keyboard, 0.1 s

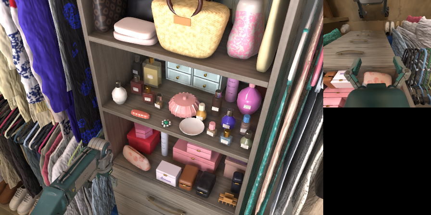R -237 1014 718, 0 100 0, -90 0 44, 70. Base. Camera 2154, -1 66 75, 100 2 0

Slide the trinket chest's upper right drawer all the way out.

B 8 -26 -0.2
